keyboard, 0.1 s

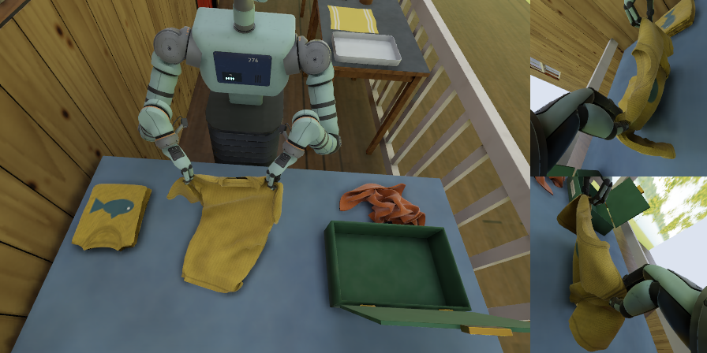R -207 706 430, -1 98 -18, 61 -14 -78, 0, tips 13 37 102, 18 47 104, 3 47 103. L 66 706 419, -1 99 -17, 68 13 73, 0, tips 12 -36 103, 17 -48 104, 3 -48 104. Base. Camera 1697, 4 85 53, 100 -5 0

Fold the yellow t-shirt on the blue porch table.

R> r9 s8 k1 e1 L> r9 s8 k1 q1
